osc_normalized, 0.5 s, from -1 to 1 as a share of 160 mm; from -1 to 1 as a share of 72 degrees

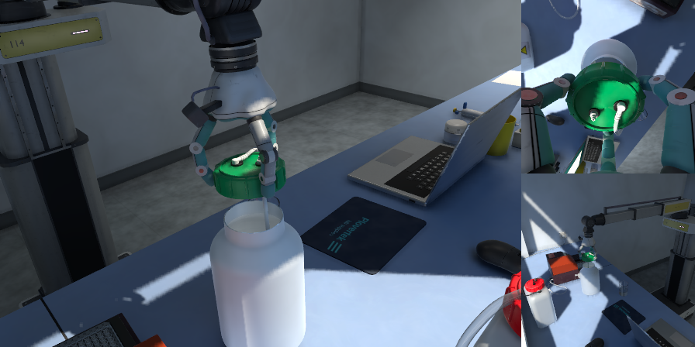R 995 11 298, 6 -1 -100, -98 21 -6, 90, tips 0 -56 146, 44 26 146, -46 27 146. Camera 1446 -326 593, -69 55 -47, 65 76 -7

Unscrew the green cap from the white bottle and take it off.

[-0.260, -0.020, 0.072, -0.039, -0.189, 0.000, -0.06, 0.000, 0.000, 0.000, 0.000, 0.000, 0.000, 0.000, 0.000, 0.000]
